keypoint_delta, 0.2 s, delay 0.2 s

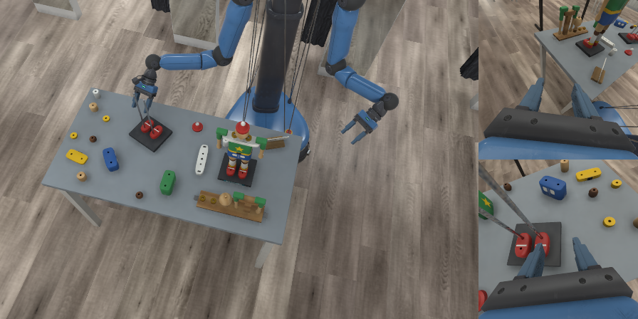R -388 1533 1028, -32 70 -64, -90 0 45, 55. L 562 1440 845, -68 56 -48, -57 0 82, 55. Base. Camera 1637, 5 89 45, 100 -5 0

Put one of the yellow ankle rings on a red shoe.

R499500501 L499499501500501499500501499 B491433485
